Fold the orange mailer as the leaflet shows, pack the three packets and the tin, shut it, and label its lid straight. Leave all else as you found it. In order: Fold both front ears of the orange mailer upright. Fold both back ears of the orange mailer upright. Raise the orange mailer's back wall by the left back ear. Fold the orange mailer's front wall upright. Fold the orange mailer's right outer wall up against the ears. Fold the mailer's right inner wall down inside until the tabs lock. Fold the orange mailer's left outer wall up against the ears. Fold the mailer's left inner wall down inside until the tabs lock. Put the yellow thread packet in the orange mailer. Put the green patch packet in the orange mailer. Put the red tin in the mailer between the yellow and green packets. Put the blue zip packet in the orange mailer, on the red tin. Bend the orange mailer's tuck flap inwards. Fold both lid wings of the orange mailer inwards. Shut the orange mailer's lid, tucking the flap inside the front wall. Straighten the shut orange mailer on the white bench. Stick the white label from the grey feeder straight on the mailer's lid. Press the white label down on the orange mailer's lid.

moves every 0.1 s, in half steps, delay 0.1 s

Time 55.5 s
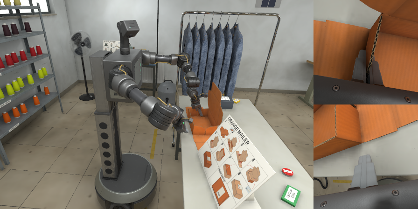C527 R554688513552578535499541409000e502608430 L593694588544590498497500400003e556598640

hold
hold
hold
hold
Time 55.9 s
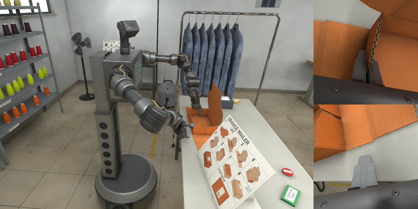C527 R555689507553578534499541409000e499607428 L593694588544590498497499400003e556598640

R503502500
hold
R506502500
hold
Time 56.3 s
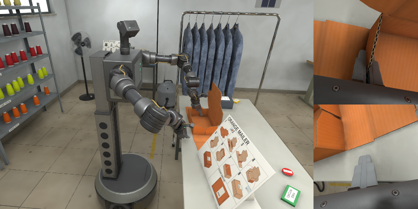C527 R555689507553578534499541409000e499607428 L593694588544590498497500400003e556598640

hold
hold
R510516502499500496500 L504522504494498497500
R514528503499502490500 L504522504486498497500e498512533
